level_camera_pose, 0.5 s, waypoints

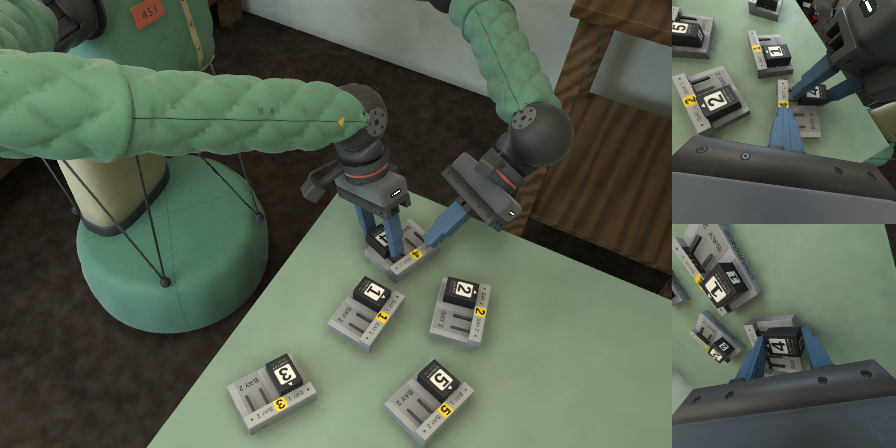R 81 768 575, 24 93 -29, -60 37 71, 48. L 153 748 566, -67 64 -38, -50 0 87, 0. Camera 795, 1 78 62, 100 -1 0
R520692394524593471440537571048 L538687392433564462450500587000

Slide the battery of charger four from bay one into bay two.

R520692394524593471441537571066
